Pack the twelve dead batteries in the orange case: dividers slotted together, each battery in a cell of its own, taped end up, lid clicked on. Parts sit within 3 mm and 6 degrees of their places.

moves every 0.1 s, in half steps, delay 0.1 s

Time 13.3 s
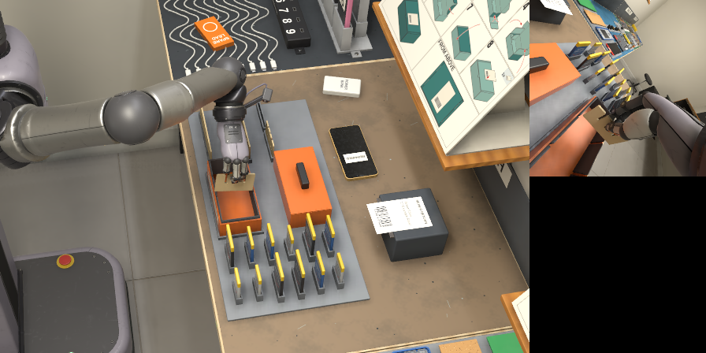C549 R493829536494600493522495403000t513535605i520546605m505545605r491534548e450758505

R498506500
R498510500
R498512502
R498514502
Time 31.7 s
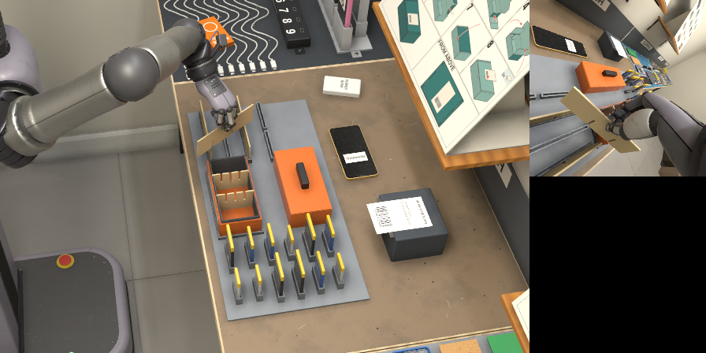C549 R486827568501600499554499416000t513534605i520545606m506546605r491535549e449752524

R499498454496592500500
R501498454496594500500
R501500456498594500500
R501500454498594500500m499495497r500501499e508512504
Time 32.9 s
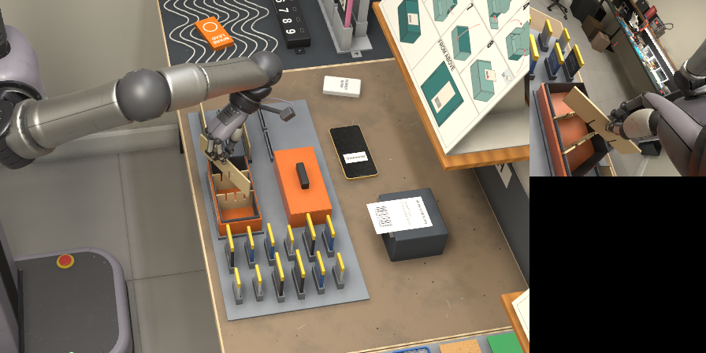C549 R487827544495600498414495449000t513534605i520545606m505546605r491536547e454760517

R499508466498568502500
R499510478500546502500
R498506490500524500500
hold
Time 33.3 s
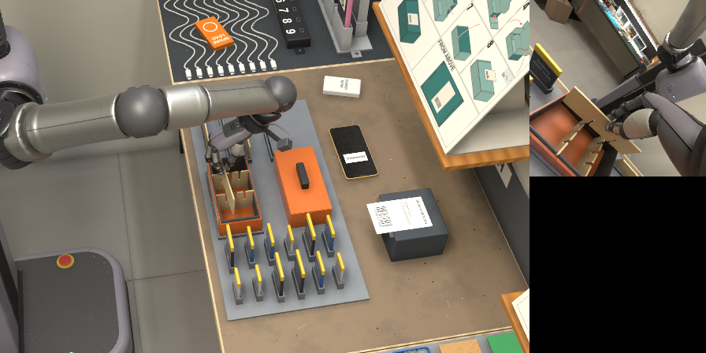C549 R487829539493600499402493479000t513534605i520545606m505546605r491536547e454762511

hold
hold
Rm500496498r500499500
Ri499495498
hold
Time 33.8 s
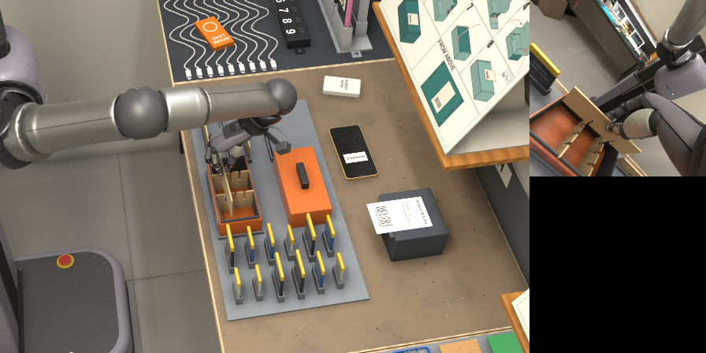C549 R487829539494600499402494480000t513534605i520545606m505546605r491536547e454762511

Rr500499501
hold
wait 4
R500498502498504498500
R500498502496508496500
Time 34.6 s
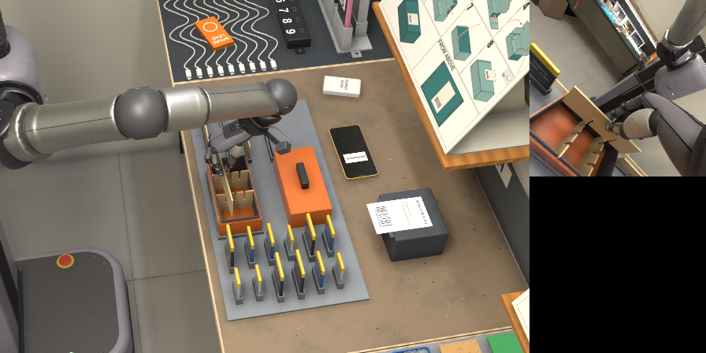C549 R487829539494600499402494480000t513534605i520545606m505546605r491535548e454762511

R502500504494510496500
R500504504
R500508504
R498510502
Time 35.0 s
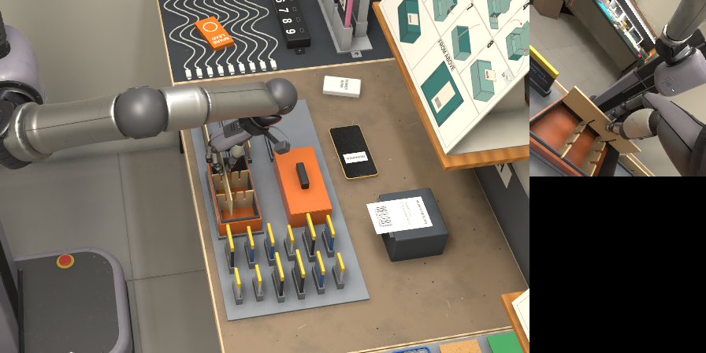C549 R487829539495600497401495484000t513534605i520545606m505546605r491535548e454762511

R498512502
R498512500
R498514500
R498514502
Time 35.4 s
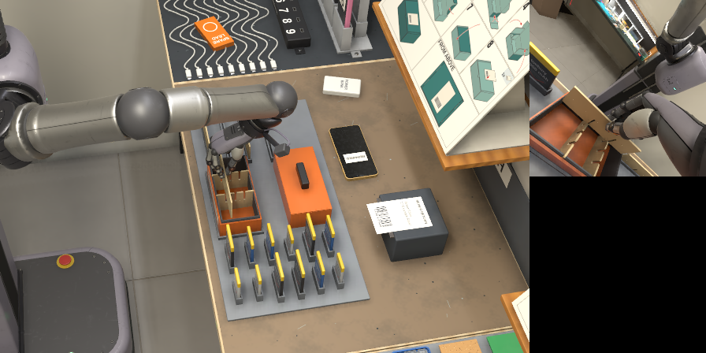C549 R488831539495600497401495485000t513534605i520545606m505546605r491535548e454763511

R498514502
R498512502
R498512502
R498512502
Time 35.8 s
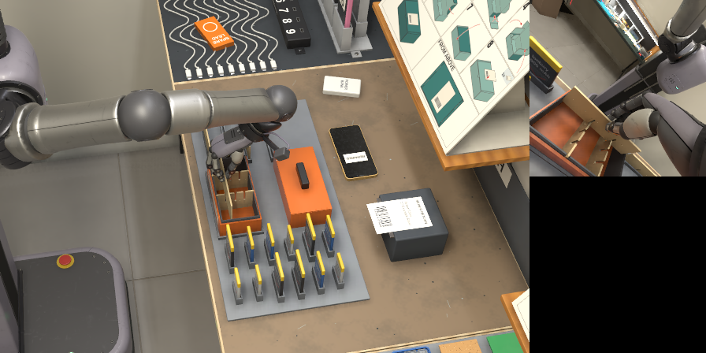C549 R488834539495600497401495485000t513534605i520545606m505546605r491535548e455765512

R498514502
R498514500
R498514500
R496512500
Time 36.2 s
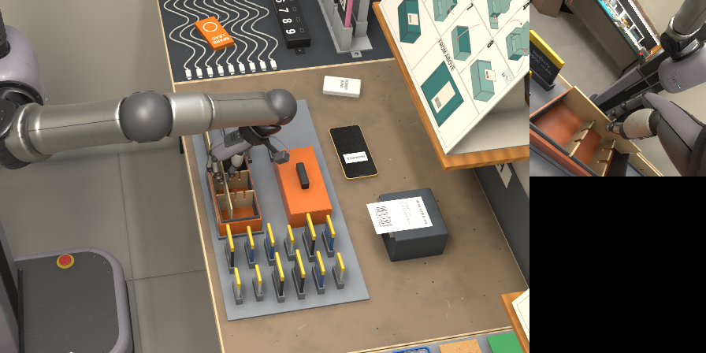C549 R488836539495600497401495485000t513534605i520545606m505546605r491535548e455766512

R496512502
R498512502
R498514502
R498514502
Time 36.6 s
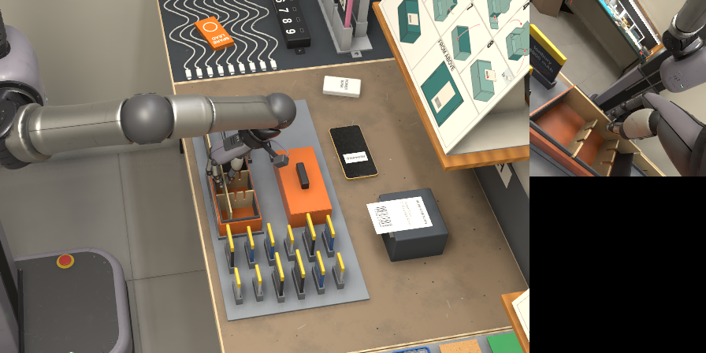C549 R487839539495600497401495485000t513534605i520545606m505546605r491535548e456767512

R498514502
R498512502
R498512502
R498510502
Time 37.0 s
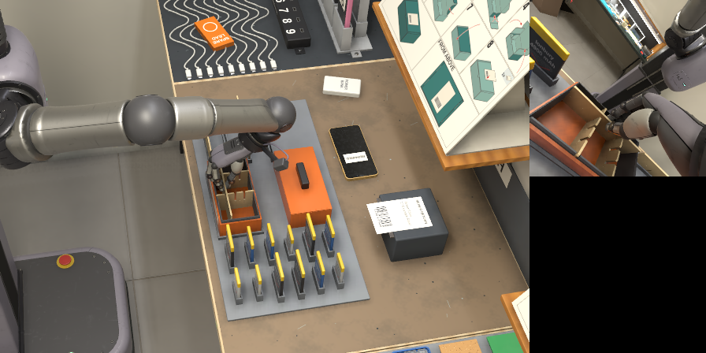C549 R487841539495600497401495485000t513534605i520545606m505546605r491535548e456768512

R498508502
hold
hold
R498498502t501508497i499496498r500499500
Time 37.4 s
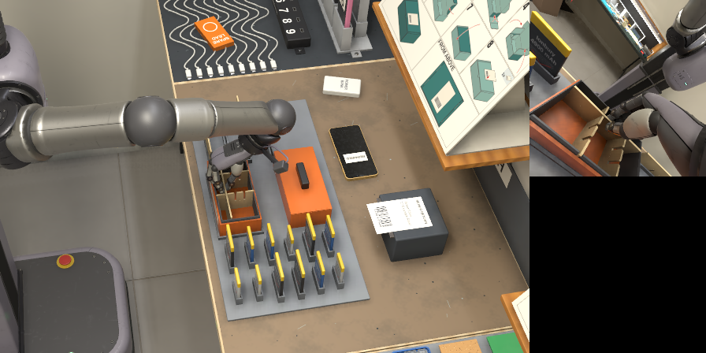C549 R487843539495600497401495485000t513534605i520545606m505546605r491535548e456769512

Rt501504499i500498499m500499499
R498496502t500499500i500501500m500501500r500501500
R498490500t500498500i500502500m500502500r500501500
R498476500t500497500i500503500m500503500
R498464502500498500500t500496500i500504500m500504500
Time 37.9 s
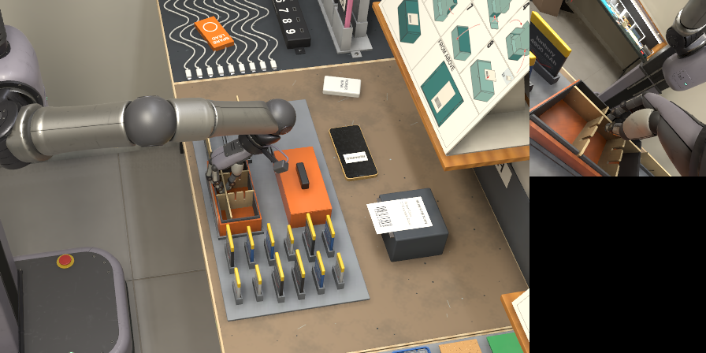C549 R487842539495600497401495485002t513532605i521547606m505548605r491535548e456768512

R494466512500480500500t500494500i500505500m500505500r500499503
R493476522500460500500m500502501r500499505
R489486534500436498500i499502500
R487494542500420498500t500499499r500500504
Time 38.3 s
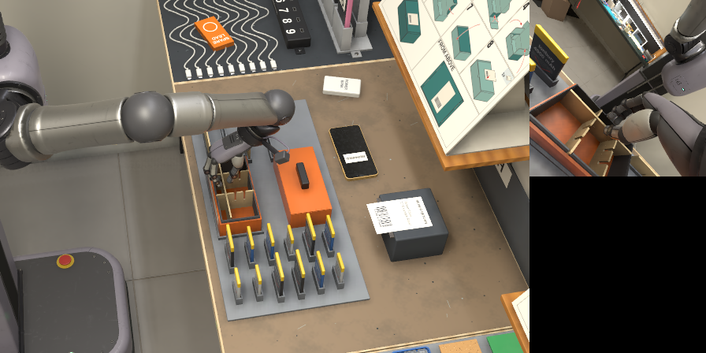C549 R487838541496600497403495476012t513528605i521551606m505552605r492534550e456766513

R485496546502410498500r500500503
R485498548502406500500
R485498548502406500500
R485498548502406500500r500500501
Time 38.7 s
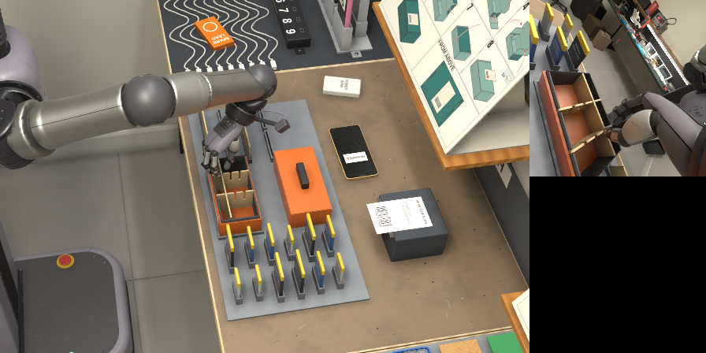C549 R485837548498600496425496434012t513527604i520552606m505552606r492534555e455763520

R485498548502406500500
R485498546502406500500
R485498546502406500500
R485498546502406500500
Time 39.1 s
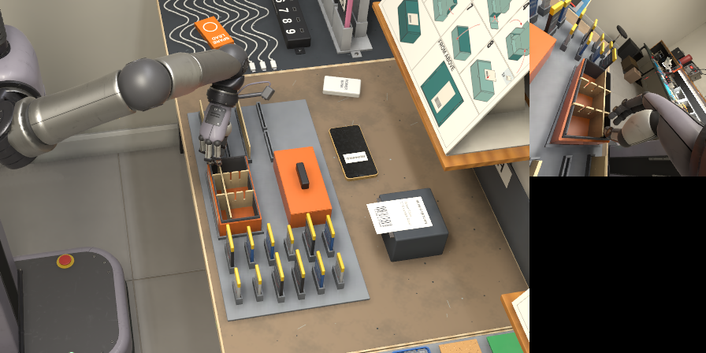C549 R483837555500600497470497405013t513527604i520552606m505551606r492534555e453759526

R485498546502406500500
R485498546502406500500
R485498546502406500500
R485498546500406500500
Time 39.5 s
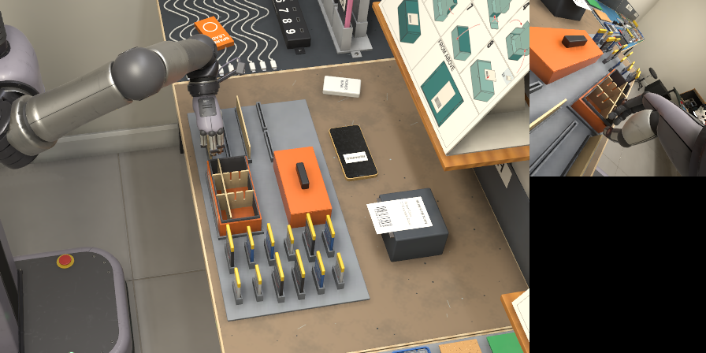C549 R481837564501600498531498405013t513527604i520552606m505551606r492534556e450754527

R485498548500406500500
R487500546500406502500
R487498548502406502500
R487498546500406502500
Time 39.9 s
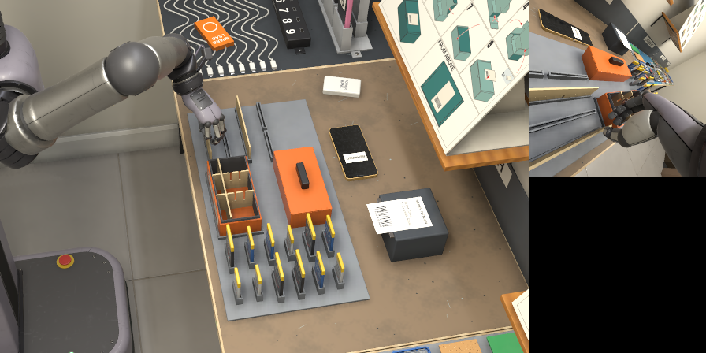C549 R479837571502600499571498430013t513527604i520552606m505551606r492534556e449751526

R485498546500406502500
R485498546500406502500
R487500544500410502500
R489500540500416502500
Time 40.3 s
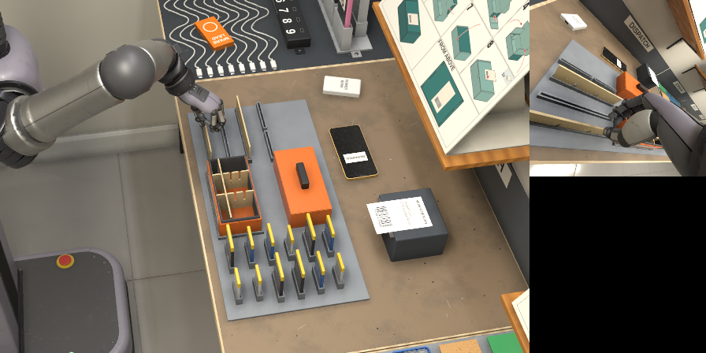C549 R477837578501600500597499477013t513527604i520552606m505551606r492534556e448750522

R491506530500438500500
R493510520502460500500
hold
hold
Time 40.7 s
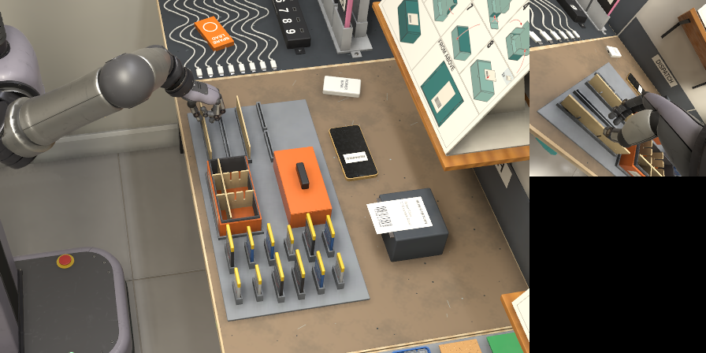C549 R475838584500600500599500517013t513527604i520552606m505551606r492534556e448751518

hold
hold
R500504502
R500510502
R500520500
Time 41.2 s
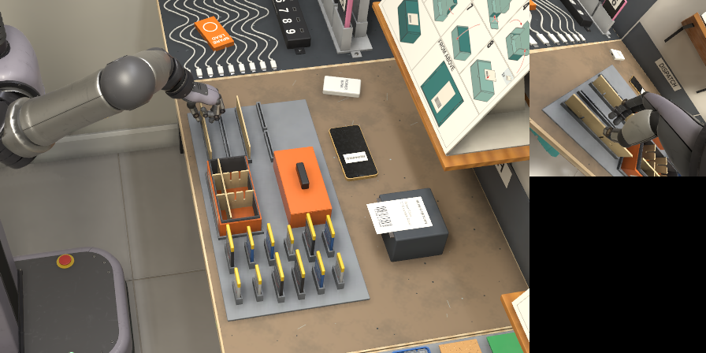C549 R475838584500600501598500520013t513527604i520552606m505551606r492534556e448751517

R498526500
R498524500498500500500
R498520502
hold
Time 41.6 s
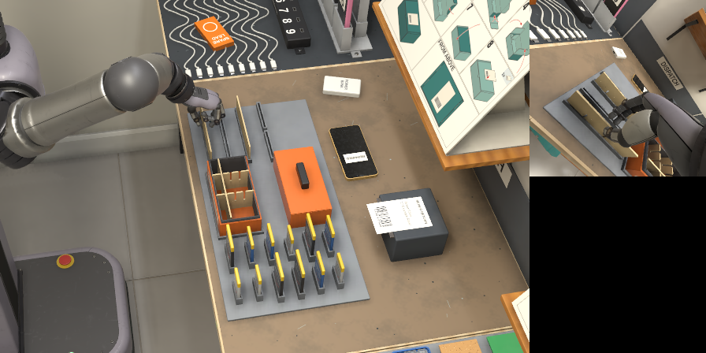C549 R475842584500600500598500520013t513527604i520552606m505551606r492534556e450753519

hold
R500500500
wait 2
Rt500504501i500494500m500494500
hold
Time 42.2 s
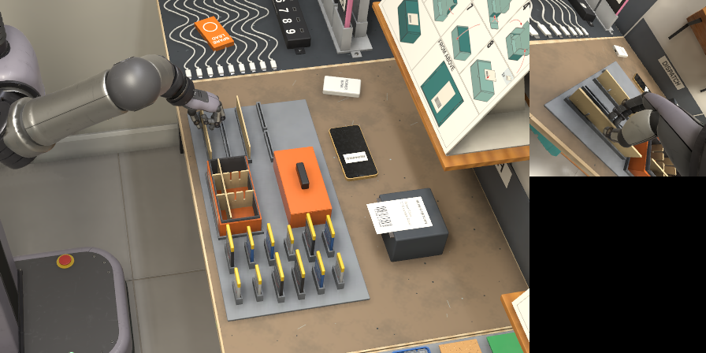C549 R475844584500600500598500520013t513527604i520552606m505551606r492534556e450754519

Rt500504500i500493499m500494499
Rt500506499i500493499m500494499
R498488502t500506500
R498466502t500501500i500499500m500499500
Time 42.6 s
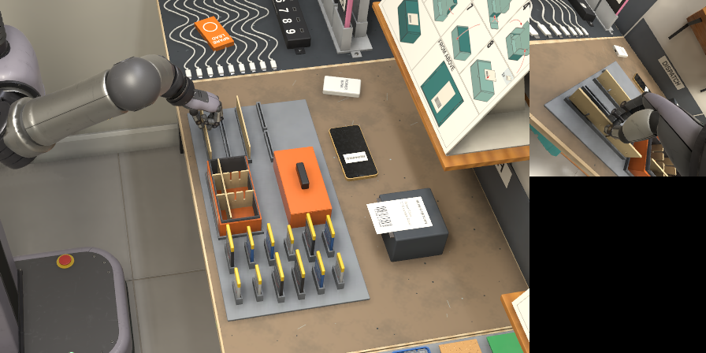C549 R475844584500600500598500520002t513531605i520545605m505545605r492534556e450754519

R498438502t500506498i499499499m500498499r500500499
R498410500t501510495i498497498m500497497r500500497
R502412490t501510496
R509434470500500498500t501510496i499494498m499494497e474478445
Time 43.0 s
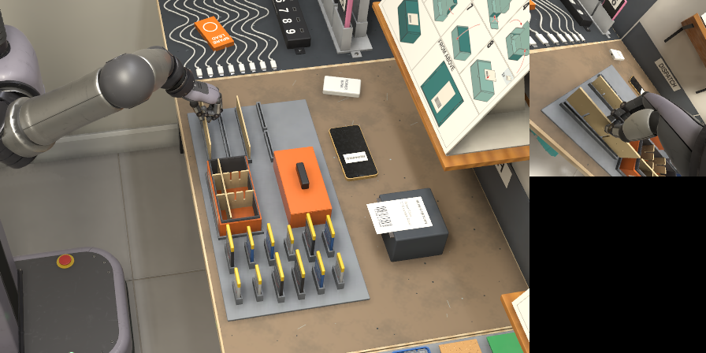C549 R475836584500600500598500520000t513532605i520544605m506544606r492534554e447749517

R520466439t501509497r500500498
R533486405500500496500r500500498
R543496381500500496500r500500498
R546498369502500494500
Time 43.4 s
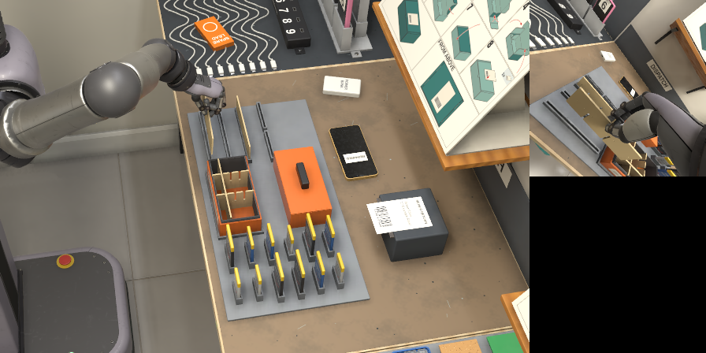C549 R478827576501600500598499520000t513532604i520544605m505544605r492534552e443747506

R546498367t501510497m500495498r500500498
R548498367500500494500
R543502379e449548397
R533510403498500496500r500501498e460546421
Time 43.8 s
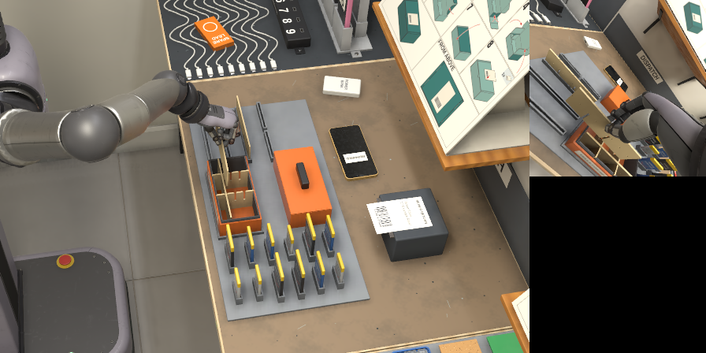C549 R487827554504600501598496520000t513532604i520544605m505543605r492534549e435752486

R522512435e475536449
R511508468500500498500e485518474
hold
Rr500501499
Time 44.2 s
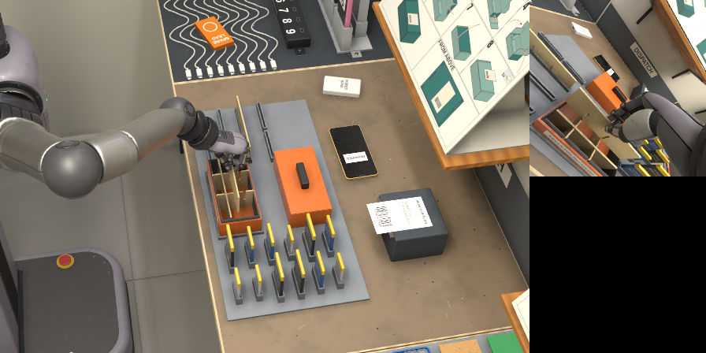C549 R492829541505600501598494520000t513532604i520544605m505543605r492535548e430758475

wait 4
R500498502
hold
hold
Rr500499501
hold
hold
Rr500499500
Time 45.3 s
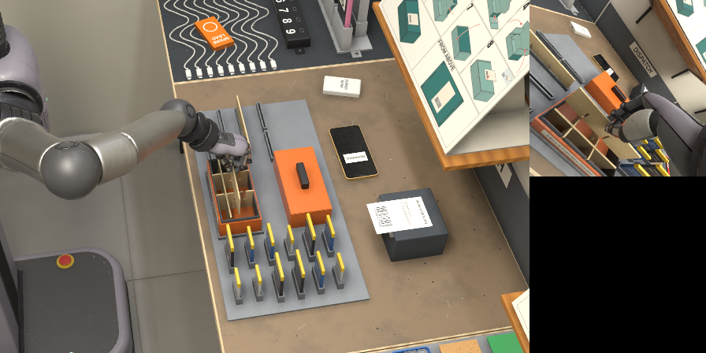C549 R492829540506600501598494520000t513532604i520544605m505543605r492534548e430758475

Rr500499500
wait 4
R500500502
R500504502498498498500
R500508504
R500512502
R500512502498500498500
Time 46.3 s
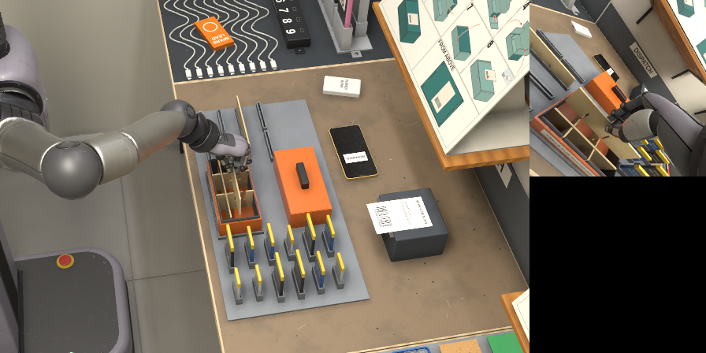C549 R492830540507600500598494521000t513532604i520544605m505543605r492534548e431758475

R500514502
R498514502
R498514502
R498514502
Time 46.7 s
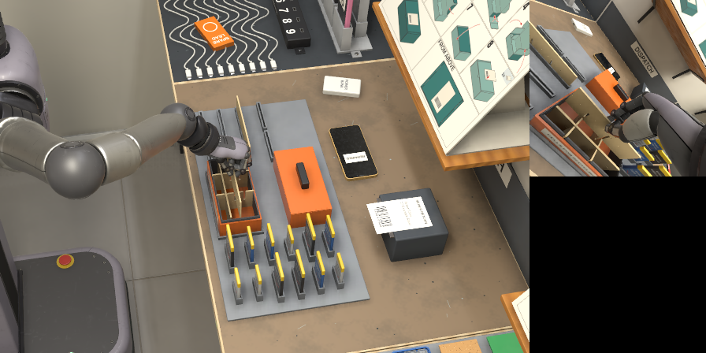C549 R492832540507600500598493521000t513532604i520544605m505543605r492534548e431759476

R498514502
R498514502
R498512502
R498514502
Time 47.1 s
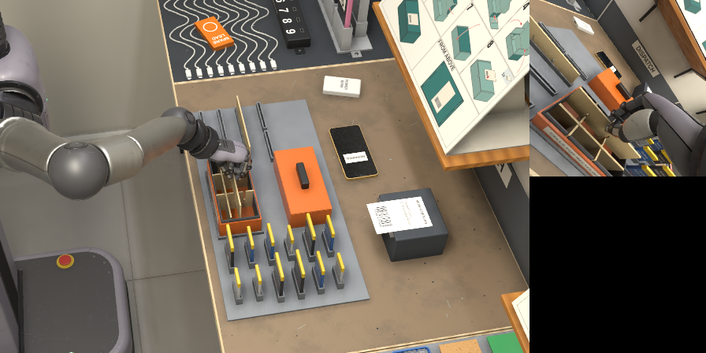C549 R492835540507600500598493521000t513532604i520544605m505543605r492534548e433760476

R500514502
R500514500
R500514500
R498514500
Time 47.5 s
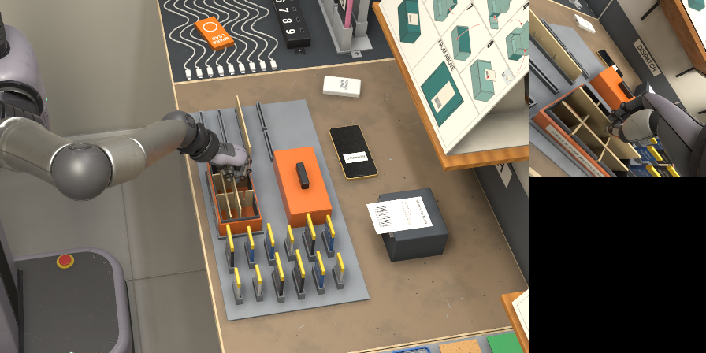C549 R492837540507600500598493521000t513532604i520544605m505543605r492534548e433761476

R498514502
R498512502
R500512502
R500514502
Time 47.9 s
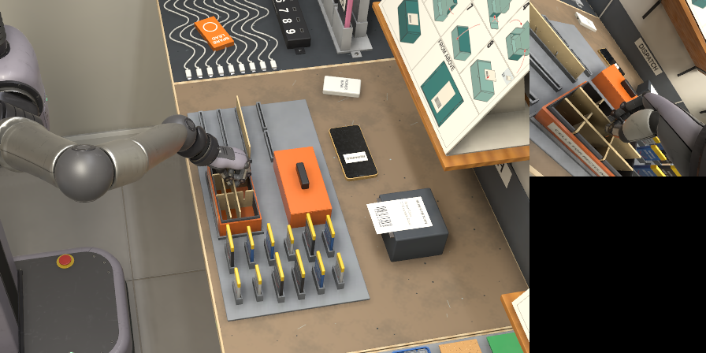C549 R492840540507600500598493521000t513532604i520544605m505543605r492534548e435762477

R500514502
R500514502
R498512502
hold
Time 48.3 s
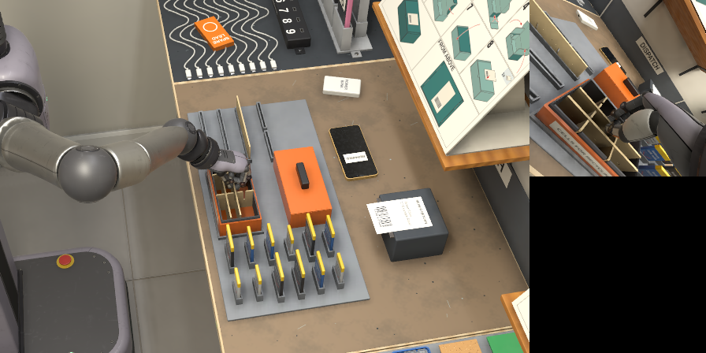C549 R492842540507600500598493521000t513532604i520544605m505543605r492534548e436763477

hold
hold
R500498500t501506498i499497499m500497499
Rt500501500i500499500m500499500
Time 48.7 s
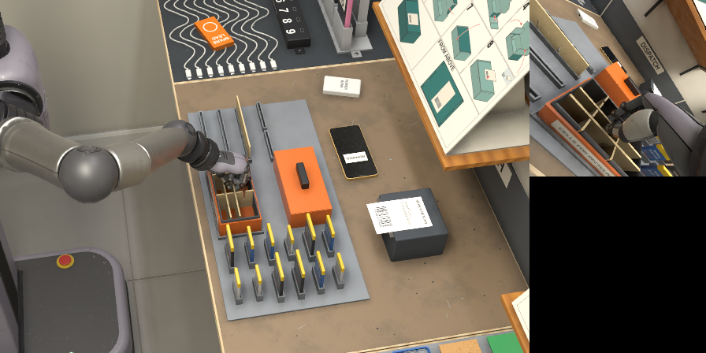C549 R492843540507600500598493521000t513532604i520544605m506544606r492534548e436763477

R500496500t500499500i500501500m500501500
R500490502t500497500i500502500m500503500
R498474502t500497500i500504500m500504500
R498456508t500495500i500507500m500507500r500500501
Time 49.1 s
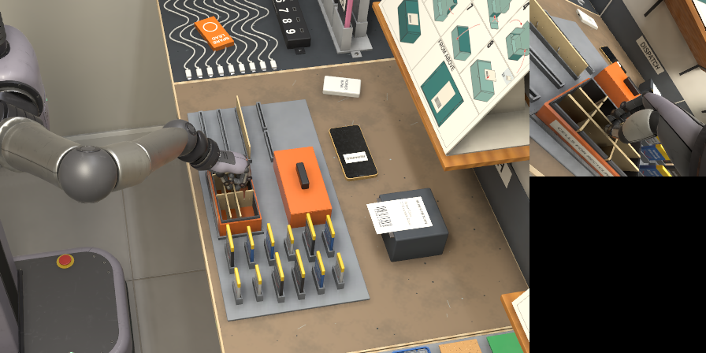C549 R492841540507600500598493521004t513529605i520546605m506546606r492534548e435762477

R501450532500500502500t500497500r500500504e500472518
R504452562t500499500r500499505
R509468598500500504500r500499505
R511484624500500504500r500500504
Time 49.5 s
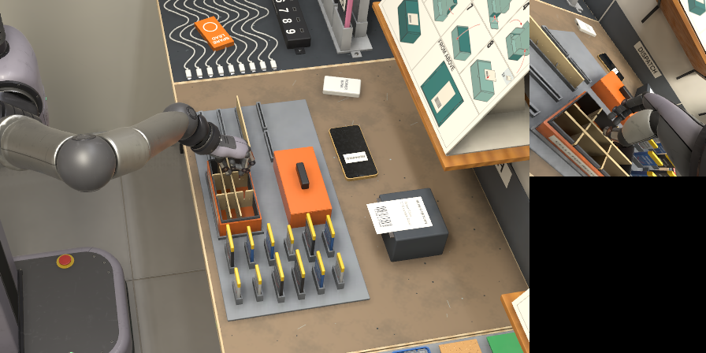C549 R493834546506600500598494520012t513527605i520551605m506552606r492533552e435759479

R512496640500500506500
R512500644500502506500r500501502
R510506646500502506500e552502629
R510512642502502506500
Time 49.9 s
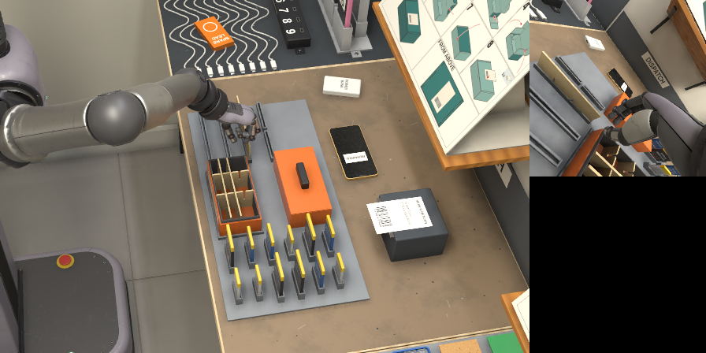C549 R495833568503600499598497520012t513527605i520552605m506552606r492534555e445753499

R507524620
R507530592502500504500
R501524554
hold
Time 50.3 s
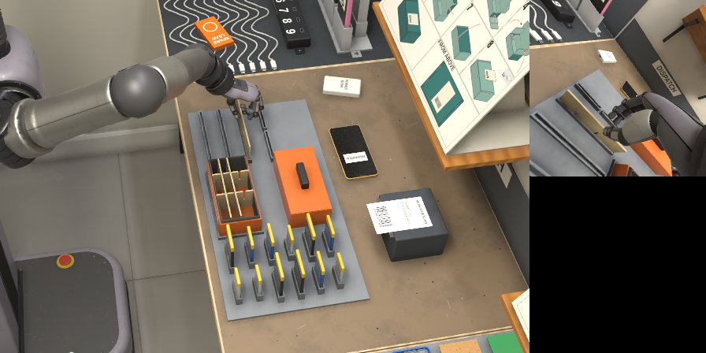C549 R496837587500600500598500519012t513527605i520552605m506552606r492534555e452756518

hold
hold
hold
hold
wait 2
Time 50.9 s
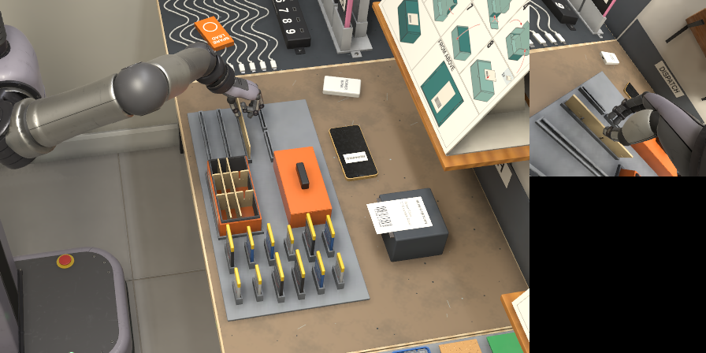C549 R496838589500600500598500519012t513527605i520552605m506552606r492534555e453758521

R498500498
hold
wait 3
R498502502
R498508502
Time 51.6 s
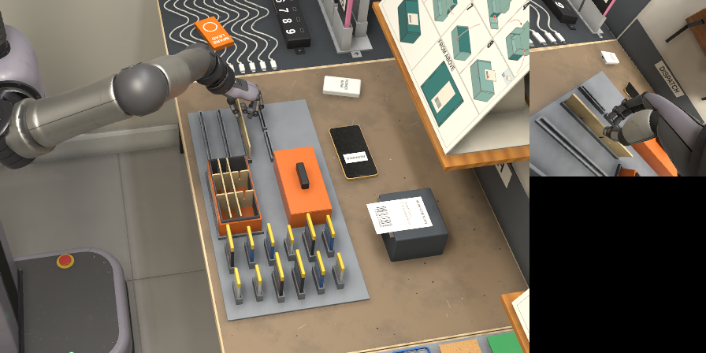C549 R496839589500600500598500519012t513527605i520552605m506552606r492534555e453758521

R498518502
R498524500
R498524500
R498518500
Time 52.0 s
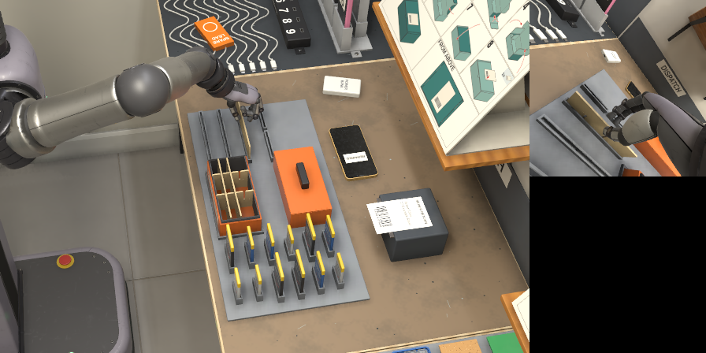C549 R496842589500600500598500519012t513527605i520552605m506552606r492534555e453759521

hold
R498504502
hold
hold
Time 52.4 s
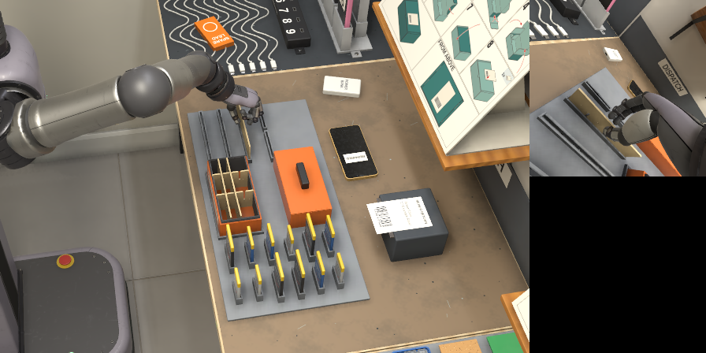C549 R496844589500600500598500519012t513527605i520552605m506552606r492534555e454760522

hold
Rt500505500i500495500m500494500
Rt500506500
Rt500506500i500494500m500493499
Rt500506500i500494500m500494499
R500496500t500503499i499497500m500498499
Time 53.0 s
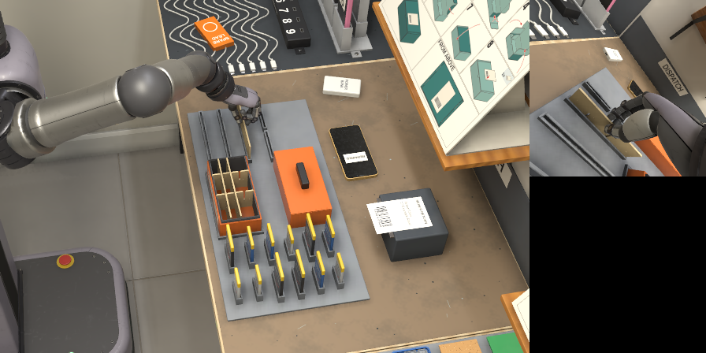C549 R496844589500600500598500519002t513532605i520547606m506546606r492534555e454760522

R500478500t500506497i499498498m499497498r500500499
R500454500t501510495i498497497m499496497r500500497
R498422498t501510496i499497498
R498406488m500495498
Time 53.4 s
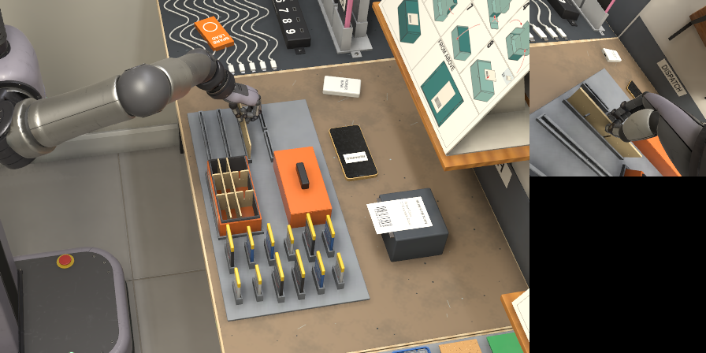C549 R496841589500600500598500519000t513533604i520545605m505545605r492534554e453759521

R497420458500500498500i499496499r500500498
R498448422500500496500r500500498
R499476386500500496500
R500490366500500496500m499495498r500500498e463502377
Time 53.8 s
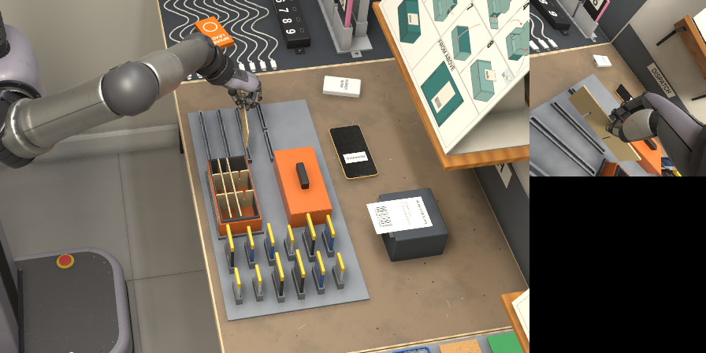C549 R496828583501600500598499519000t513534604i519546605m506545605r492534551e449752513

R498498358500500496500e456514369
R498500358500500494500
R496500362r500501498
R497500374500500496500
